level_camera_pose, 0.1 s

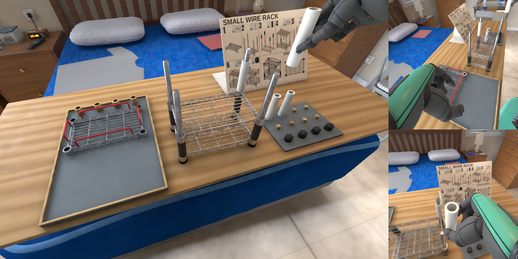R 217 153 380, -54 83 16, 26 -1 96, 10, tips 15 30 124, 15 65 125, 7 45 64, -10 42 57, -22 41 52. L -400 182 279, 41 88 -24, -51 0 -86, 27, tips 15 -17 124, 15 -76 125, 7 -44 74, -10 -40 66, -21 -40 59. Base. Head 6 39. Camera 681, -1 73 68, 100 1 0
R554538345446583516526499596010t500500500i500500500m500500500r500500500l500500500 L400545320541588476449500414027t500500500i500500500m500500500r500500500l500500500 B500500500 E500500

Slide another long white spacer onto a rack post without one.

R549543346448583519526495596000t499506498i501494498l501499501 L400545320541588476449500414028l500500499
